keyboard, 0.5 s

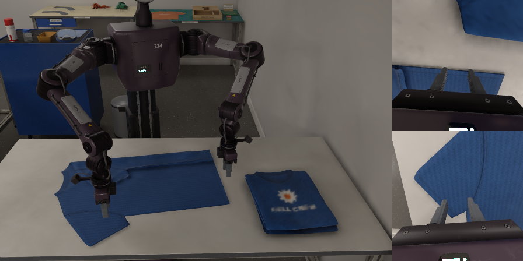R -320 887 955, 0 100 0, -17 0 99, 42. L 142 888 1202, 0 100 1, 17 1 -99, 44. Base. Camera 1753, 1 50 87, 100 -1 0

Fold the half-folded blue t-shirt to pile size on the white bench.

R> a13 f14 s29 L> a8 f13 s46
